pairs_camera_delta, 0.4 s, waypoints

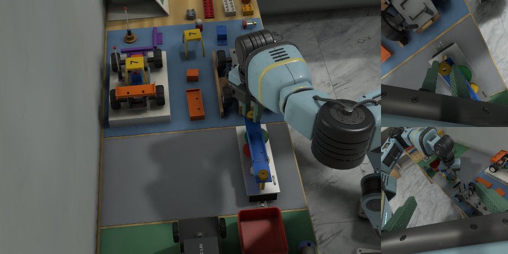R 275 -426 1319, -31 94 -16, -89 -23 39, 110. L 148 -32 1362, 5 65 76, 72 50 -48, 22. Base. Camera 1887, -5 -65 -75

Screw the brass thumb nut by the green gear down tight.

R: position x=+0 y=+0 z=+0 | L: position x=-1 y=+0 z=+0 rotation rx=+1.4 ry=+17.9 rz=+20.6 grip=-10
